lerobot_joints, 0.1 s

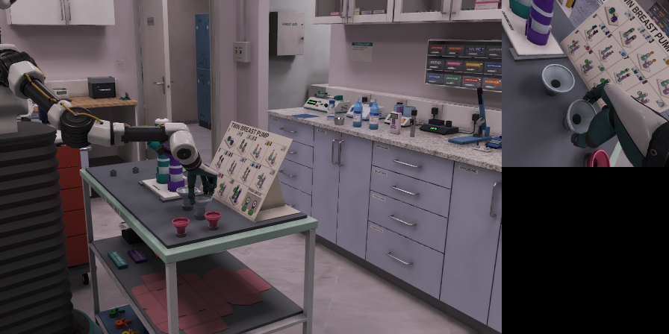R joints 13 59 61 85 -62 -52, 413 -621 86, 0 0 -100, 94 33 0, 71, tips 16 5 124, 24 92 126, 6 92 126, -10 40 66, -22 39 60. Torso joints 427. Base. Camera -507 -1927 613, 64 73 -26, 75 -66 0
{"j1.pos": 13.2, "j2.pos": 59.4, "j3.pos": 61.0, "j4.pos": 85.1, "j5.pos": -61.9, "j6.pos": -51.8, "grip.pos": 74, "thumb_x.pos": 15.5, "thumb_y.pos": 5.4, "thumb_z.pos": 124.2, "index_x.pos": 23.9, "index_y.pos": 91.9, "index_z.pos": 125.7, "middle_x.pos": 5.8, "middle_y.pos": 91.5, "middle_z.pos": 125.6, "ring_x.pos": -9.7, "ring_y.pos": 40.3, "ring_z.pos": 65.5, "little_x.pos": -21.5, "little_y.pos": 39.1, "little_z.pos": 59.6, "t1.pos": 427.5, "forward.pos": 0.0, "left.pos": 0.0, "turn_left.pos": 0.0}

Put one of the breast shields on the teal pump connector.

{"j1.pos": 13.2, "j2.pos": 59.4, "j3.pos": 61.0, "j4.pos": 85.1, "j5.pos": -61.8, "j6.pos": -51.8, "grip.pos": 59, "thumb_x.pos": 14.5, "thumb_y.pos": 5.0, "thumb_z.pos": 124.2, "index_x.pos": 23.9, "index_y.pos": 87.9, "index_z.pos": 125.7, "middle_x.pos": 6.8, "middle_y.pos": 91.8, "middle_z.pos": 125.6, "ring_x.pos": -9.8, "ring_y.pos": 40.4, "ring_z.pos": 65.4, "little_x.pos": -21.2, "little_y.pos": 39.3, "little_z.pos": 59.0, "t1.pos": 427.5, "forward.pos": 0.0, "left.pos": -0.1, "turn_left.pos": 0.0}
